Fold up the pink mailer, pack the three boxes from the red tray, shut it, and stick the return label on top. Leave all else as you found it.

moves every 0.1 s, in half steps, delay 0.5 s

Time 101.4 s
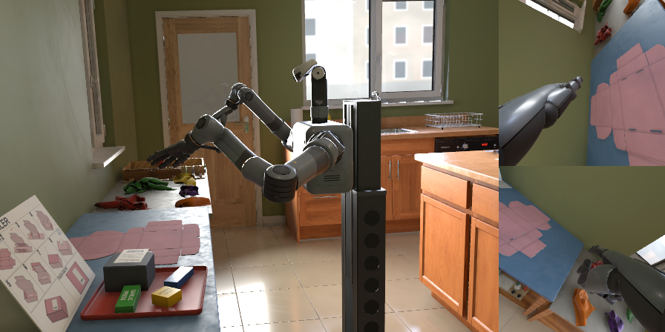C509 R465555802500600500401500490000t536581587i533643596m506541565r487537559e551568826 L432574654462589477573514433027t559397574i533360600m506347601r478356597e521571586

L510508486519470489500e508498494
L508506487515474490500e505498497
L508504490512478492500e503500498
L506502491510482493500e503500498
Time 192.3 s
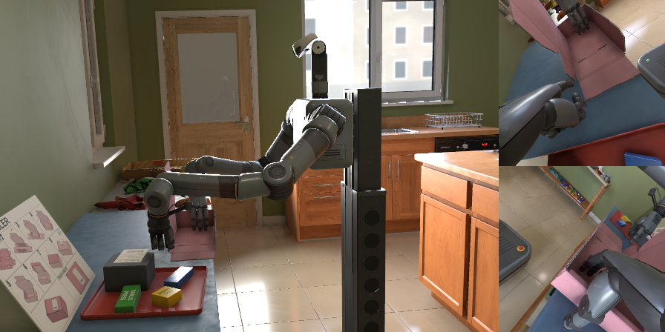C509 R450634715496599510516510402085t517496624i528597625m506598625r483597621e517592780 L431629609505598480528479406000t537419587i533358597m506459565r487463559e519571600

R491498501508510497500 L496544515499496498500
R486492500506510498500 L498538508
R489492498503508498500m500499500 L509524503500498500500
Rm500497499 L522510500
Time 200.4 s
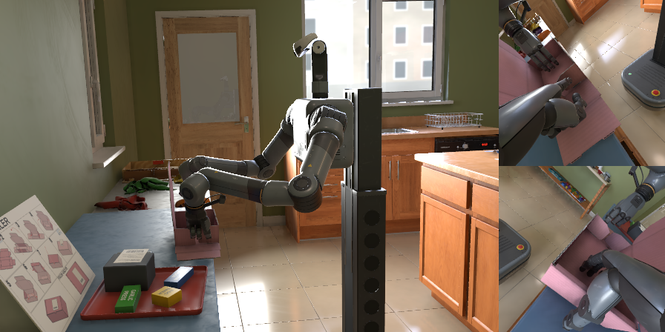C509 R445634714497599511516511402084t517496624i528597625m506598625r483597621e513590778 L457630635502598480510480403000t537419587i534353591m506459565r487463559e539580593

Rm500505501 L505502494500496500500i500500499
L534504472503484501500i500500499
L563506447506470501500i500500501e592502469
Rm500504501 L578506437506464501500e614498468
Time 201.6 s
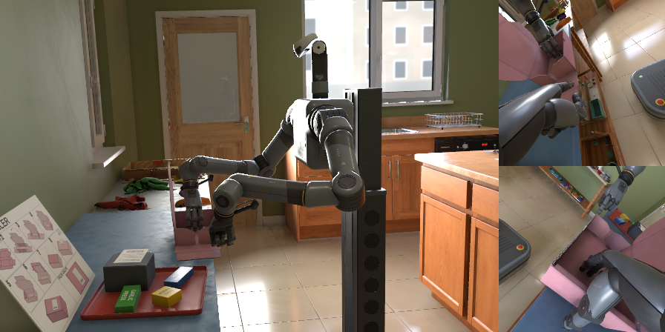C509 R445634714497599511517511402084t517496624i528597625m506598625r483597621e513590778 L481633617505599489547488412000t537419587i533358598m506459565r487463559e574577586

L506560505510480510500
Rm500503501 L483546514507486507500i500498498
L467524515
L456510518501498502500i500500499
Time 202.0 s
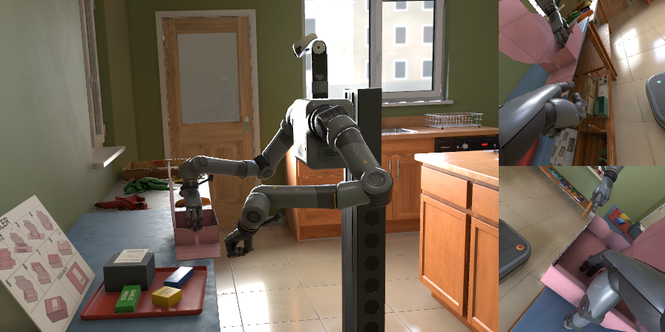C509 R445634714497599511517511402084t517496624i528597625m506598625r483597621e513590778 L492641612499600501567501426000t537419587i533357597m506459565r487463559e594577592

L457502515i500502502
L469486511e478514503
L480474506i500501502
L483464504501504502500i500501502
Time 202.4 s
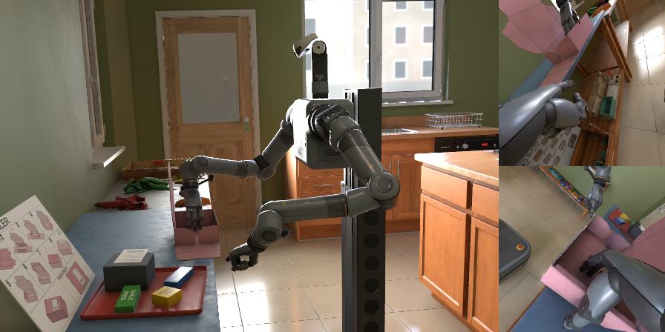C509 R445634714497599511516511402084t517496624i528597625m506598624r483597621e513590778 L490650614494600506574508433000t537419587i534355594m506459565r487463559e595583597

L481458501504508502500
L471454500505516504500i500498496
L461452503509522506500i501496494
L450456508510528508500
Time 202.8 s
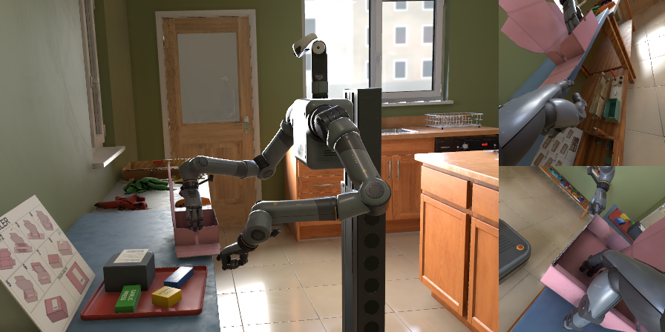C509 R445634714497599511517511402084t517496624i528597625m506598624r483597621e513590778 L483646617493600506574509433000t537419587i533357597m506459565r487463559e590585597

L446460513509532506500i501495494
L444462521511534505500
L445466526511536505500
L444470531509536503500i501496494
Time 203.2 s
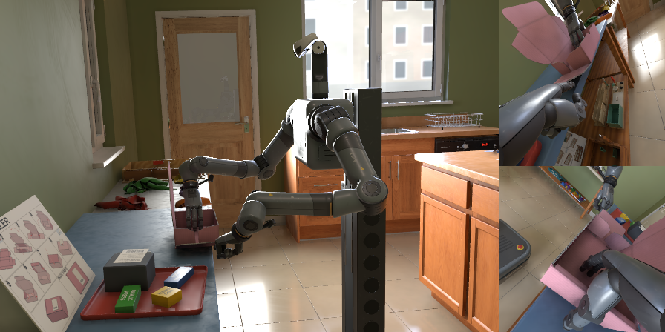C509 R445634714497599511516511402084t517496624i528597625m506597624r483597621e513590778 L478638618491599510566514426000t537419587i533358597m506459565r487463559e584584593

L450474529508532502500i501496494
Rm500503502 L469484519506518501500i500498496
Li500501500
L498502501i499504505
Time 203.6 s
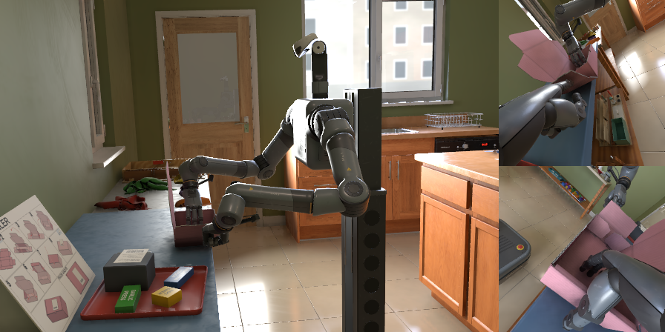C509 R445634714497599511517511402084t517496624i528597625m506597624r483597621e513590778 L467629622490598519544522413000t537419587i534355594m506459565r487463559e568584590

Li499509511
Li499506508
Rm500503501 Li499505507
Li500503504
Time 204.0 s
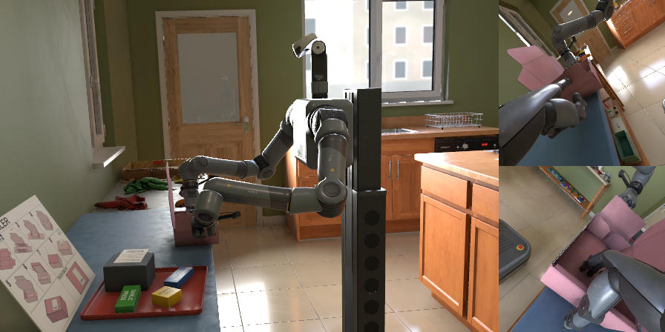C509 R445634714497599511517511402084t517496624i528597625m506597625r483597621e513590778 L461625626492597525530526408000t537419587i534353590m506459565r487463559e556584591

Lt500505507i499509508m500502505r500501506
L490494510500504500500t490544533i493568521m500489543r500491542
L480480524500508500500t485563535i493572516m500460557r497455560
Rm500503500 L471472532500510500500t487560524i494561503r497452548
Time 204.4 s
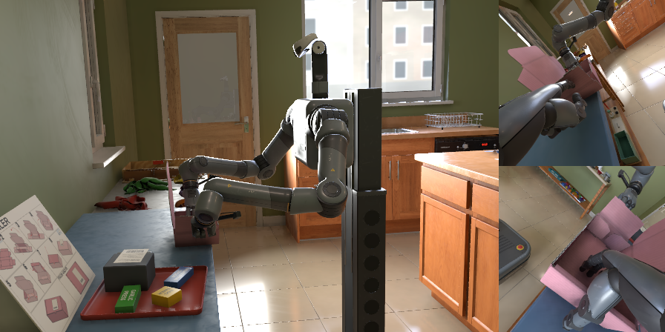C509 R445634714497599511517511402084t517496624i528597625m506597625r483597621e513590778 L461625626492597525530526408000t537419587i533361601m506459565r487463559e557584591

L469472533500512500500t487537506i498528494
L471472532500512500500t492518501i501494502m500484504r499485502
L471470532500510500500i502477505m500488502
L471470532499510498500t498503500i502475504m500489501
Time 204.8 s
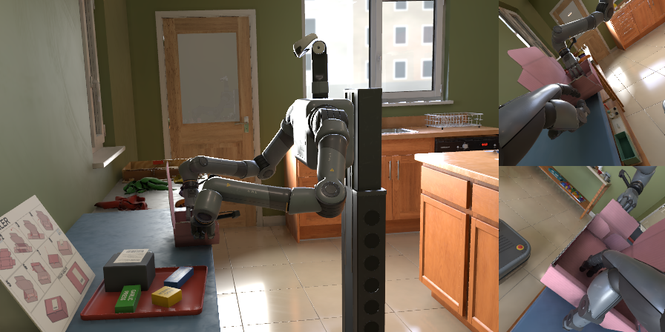C509 R445634714497599511516511402084t517496624i528597625m506597625r483597621e513590778 L459623629492597525528526408002t530453617i527418624m506451607r487455602e554583591

L471472532499512498500
Rm500502502 L477476537500508500500i501494500
L484484547m500499500
Ri500501500 L489488551m500501500
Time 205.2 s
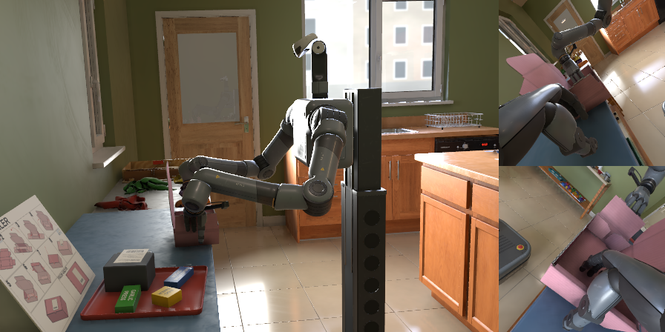C509 R445634714497599511517511402084t517496624i528596625m506597624r483597621e513590778 L453617636494597526520526405052t518491624i526430624m506415625r484416621e545582593

L491490550m500502500
L489496551m500502500
Ri500499500 L490502553m500501500
L491512550m500501500
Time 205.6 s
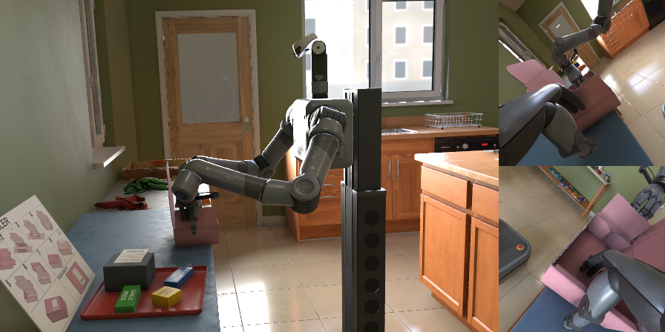C509 R445634714497599511517511402084t517496624i528596625m506597624r483597621e513590778 L449611645496597525514526404062t517491624i527415625m506410625r484415621e537581595

L491522547
L491532540
L493538532i500497500
Rm500503501 L496538519i500497500
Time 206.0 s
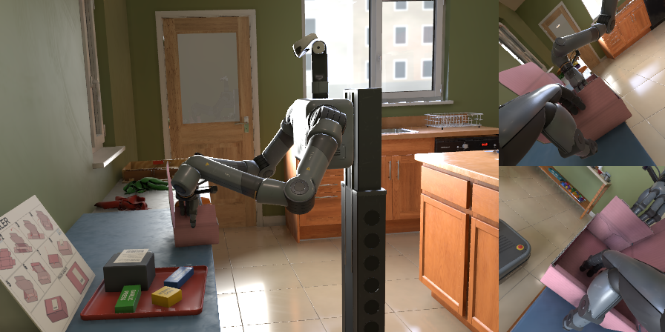C509 R445634714497599511517511402084t517496624i528597625m506597624r483597621e513590778 L447610655496597525515526404060t517492624i527415625m506415625r484415621e534583598

L497534509i500498500m500498501
L498532504
L496530505
L496524505i500501500
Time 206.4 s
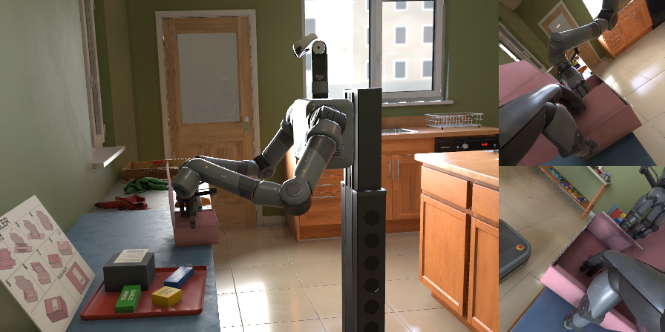C509 R445634714497599511517511402084t517496624i528596625m506597624r483597621e513590778 L446615663496597526514526405059t517492624i527416625m506416624r484415621e532585602

Rm500503502
hold
hold
L498506497497502499500t500499500r500501500
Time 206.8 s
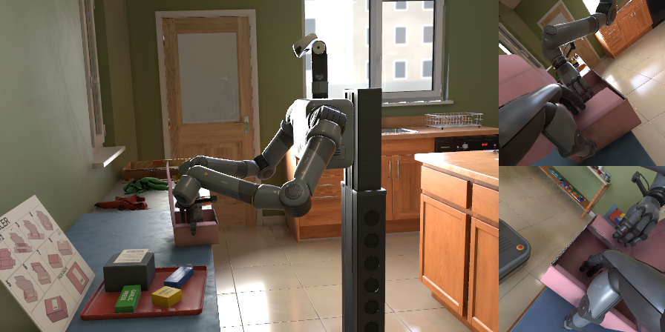C509 R445634714497599511516511402084t517496624i528596625m506597624r483597621e513590778 L446622665496597526514526405061t517492624i527415625m506414625r484415621e533587604

L499508491t500495500i500505500m500500499r500505500
L499510488497500499500
L499512488496500498500t500496500i500499500r500505500
Rm500502501 L498512487496500498500t500496500r500505500
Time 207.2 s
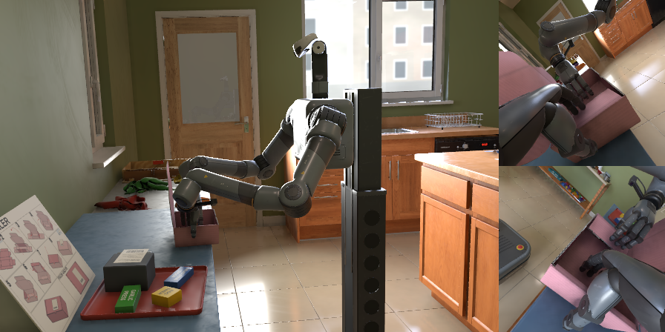C509 R445634714497599511516511402084t517496624i528596625m506597625r483597621e513590778 L446623665496597526514526404061t517492624i527415625m506413625r484415621e532587605

L498512487496500498500t500496500r500501500
L499512491494500499500r500501500
L497512495t500497500i500500499r500501500
Rm500502500 L496512498496500498500t500497500i500500499r500501500
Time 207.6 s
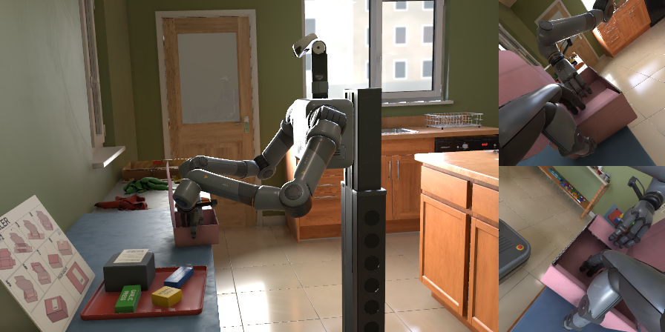C509 R445634714497599510516511402084t517496624i528596625m506598625r483597621e513590778 L446624664496597524514524404057t517487624i527415625m506413624r484419621e533587604

L497514499494498499500t500497500i500500501
L497516499494498499500t500497500i500500501
L497516499496500498500r500501500
L497514499496500498500t500497500i500499500r500501500
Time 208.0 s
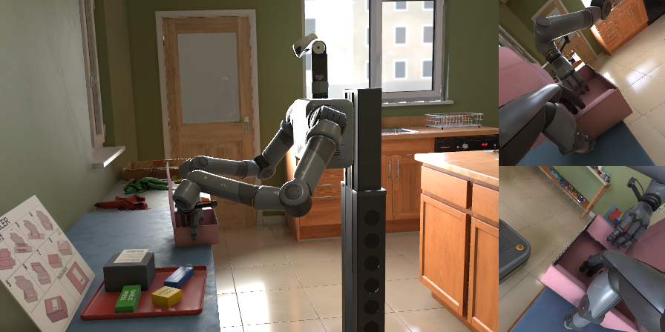C509 R445634714497599511516511402084t517496624i528596625m506598625r483597621e513590778 L446626662497598521513522403054t517483624i527413625m506413624r484418621e533586604

Ri500501500m500501502 L497514499494500499500r500501500
L498514501494500499500t500498500r500501500
L498514501496500498500t500498500i500499500r500501500
L498512501496500498500t500498500
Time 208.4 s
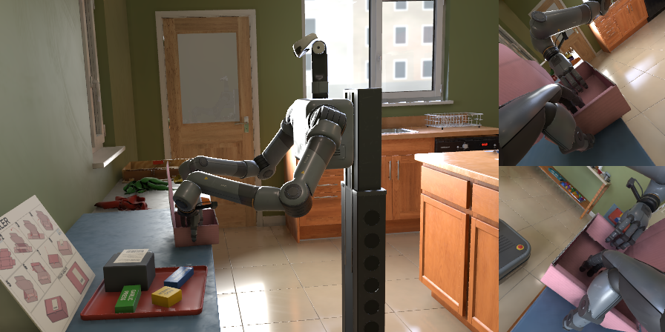C509 R445634714497599511516511402084t517496624i528596625m506598624r483597621e513590778 L446628662497598519514519403051t517480624i527413625m506413624r484417621e532586604

L497512499494500499500t500498500i500499500r500501500
L496512501494500499500t499498500
L496512501496500498500t499498500i500499500
Lt500498500r500501500
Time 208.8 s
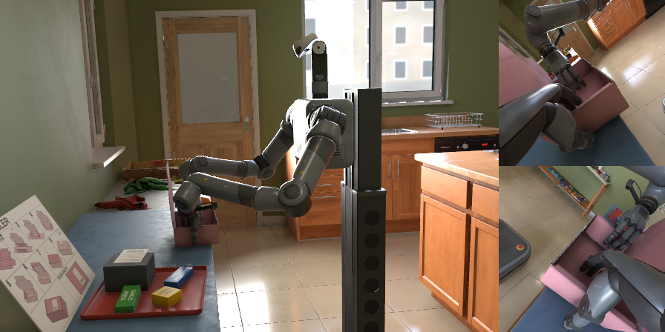C509 R445634714497599511516511402084t517496624i528597625m506597624r483597621e513590778 L446630663497599516514516402049t517478624i527412625m506413624r484416621e532586605

L499506498t500498500i500499500
Lt500497500i500499500
L499502496i500499500r500501500
Lt500498500i500499500
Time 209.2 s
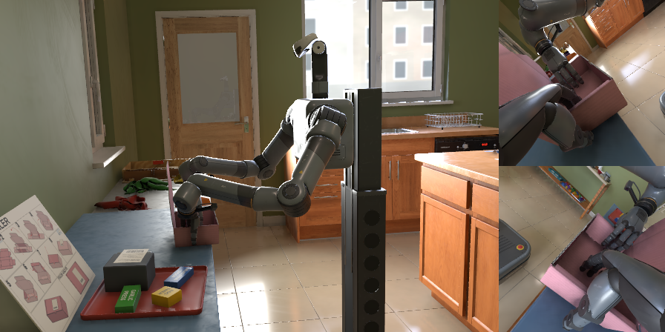C509 R445634714497599511516511402084t517496624i528597625m506597624r483597621e513590778 L446632663498599513514513402047t517475624i527411625m506413624r484416621e531586605

L498502497t500498500i500499500r500501500
L498502497i500499500r500501500
L498500497i500499500
Lt500499500i500499500m500501500r500501500
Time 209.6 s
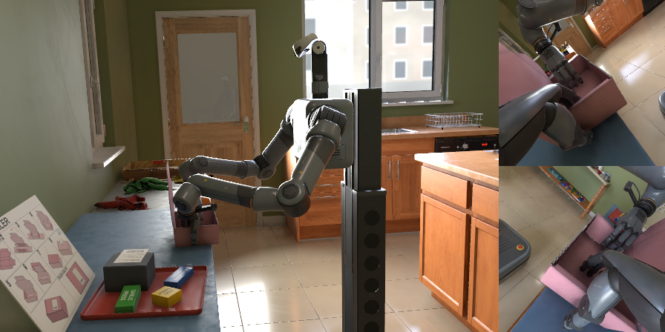C509 R445634714497599511517511402084t517496624i528597625m506597624r483597621e513590778 L446632662498599512514513402044t517472624i528410625m506413624r484416621e531586605

Li500498500m500501500r500501500
Lt500502500m500501500
Lt501495498i500504500m500503500
Lt502481493i499513500m500507499r500504500
Lt504469486i498521499m500512498r500506500
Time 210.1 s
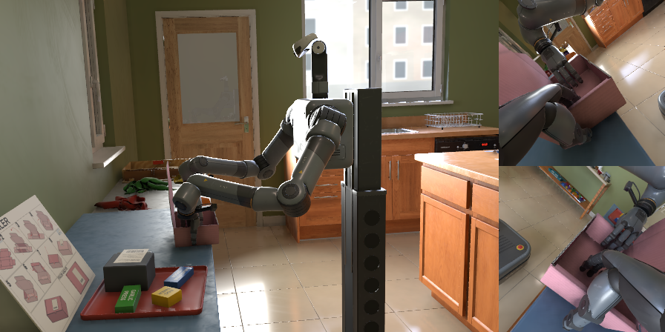C509 R445634714497599511517511402084t517496624i528597625m506597624r483597621e513590778 L446632662498599512514513402044t517470624i528408625m506412624r484414621e531586605

Rm500501502 Lt503472486i499519499m500512498r500506500
Rm500502502 Lt504474487i499517497m500511498r500506500
Ri500499500 L498498504500500500500t504476488i499516497m500511499r500506500
L498500501t504475488i499517497m500511499
L497502499t504474487i499517497m500511499r500505499
Rm500503501 L499502498t504474486m500511498r500505499
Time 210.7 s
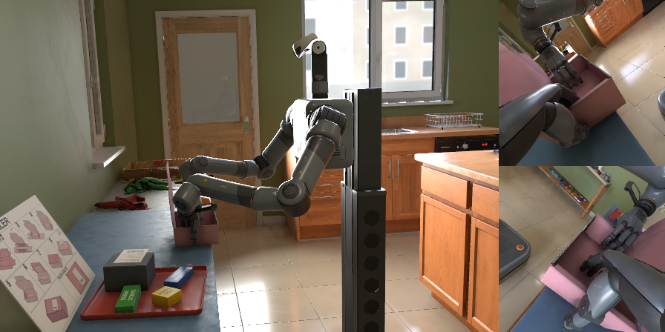C509 R445634714497599511517511402084t517496624i528597625m506597624r483597621e513590778 L446632661498599512514512402021t518457619i527420625m506420623r484419621e532586605

Lt505474486i499516496m500511498r500505499
Rm500504501 Lm500510498
L496500505t505475487i499514497r500504500
Li499512497m500508498r500503500
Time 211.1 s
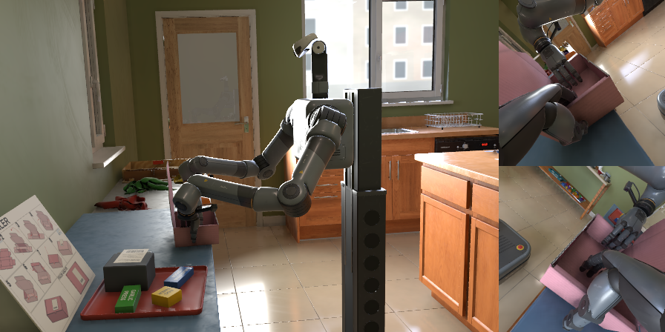C509 R445634714497599511517511402083t517496624i528596625m506596625r483597621e513590778 L447632660498599512514512402015t517455620i526423625m506423624r485423621e532586604

Rm500505501 Lt504478488r500504500
Rm500506501 Lt504477487i499514496m500510497
Rt500502500i500498500m500502501r500499500 Lm500510498r500504499
R499504513t500507500i499492500m500494500r501493500 Lr500504499
